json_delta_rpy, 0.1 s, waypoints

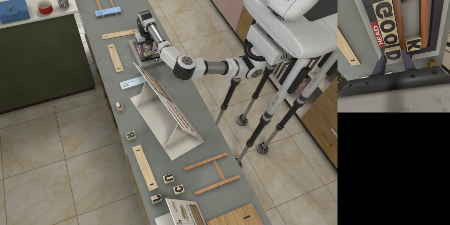R 621 -435 78, 0 -1 -100, -100 7 0, 41. Base. Camera 1050 626 1212, -27 -46 -84, -90 44 4

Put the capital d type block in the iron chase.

{"arm": {"position": {"x": 1.1, "y": 1.2, "z": -7.6}, "rotation": {"roll": -0.1, "pitch": 0.0, "yaw": 0.4}, "grip": 0.32}, "base": {"forward": -0.1, "left": 0.4, "turn_left": 0.0}}
